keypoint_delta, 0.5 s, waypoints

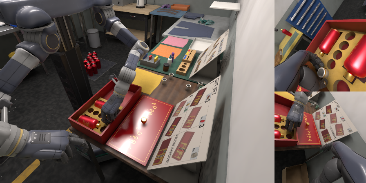R -222 429 199, 1 100 0, 93 0 37, 96, tips 15 -12 123, 23 106 124, 6 106 125, -10 40 66, -21 39 60. L -128 582 452, 7 99 -10, 75 1 66, 33, tips 15 -23 125, 24 -71 126, 6 -71 125, -10 -40 64, -22 -39 56. Base. Camera 631, 0 66 75, 100 0 0

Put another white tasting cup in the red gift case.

R500501501500499497499500499t500500500i500500500r500500500l500500500 L500478501496499496502500502t500500500i500499500m500500500r500500501l501500503 B500500500
